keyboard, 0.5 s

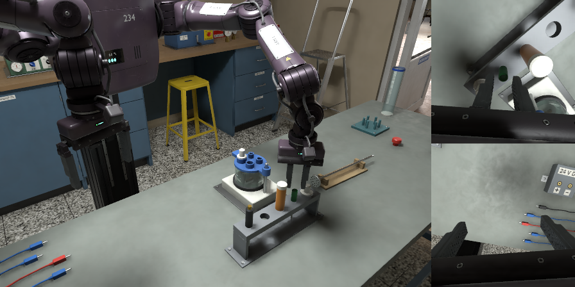R -235 343 527, -1 100 0, -61 0 -79, 110. L 208 502 682, 0 100 0, -99 0 17, 27. Base. Camera 650, -1 48 88, 100 2 0

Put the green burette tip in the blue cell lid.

L> d1 f35 x27
